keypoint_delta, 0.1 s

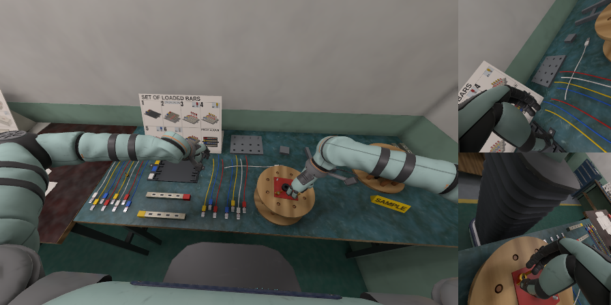R 245 505 240, 23 97 9, -90 25 -36, 16, tips 12 25 104, 20 54 105, 5 53 105. L -107 486 365, 0 100 0, -39 0 -92, 40, tips 13 -13 105, 20 -65 105, 6 -66 105. Base. Head 3 49. Camera 659, 0 76 65, 100 0 0

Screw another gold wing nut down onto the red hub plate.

R510500489476500540490502506t500500500i500499500m500500500 L500500500498500496502500504t500500500i500500500m500500500 B500500500
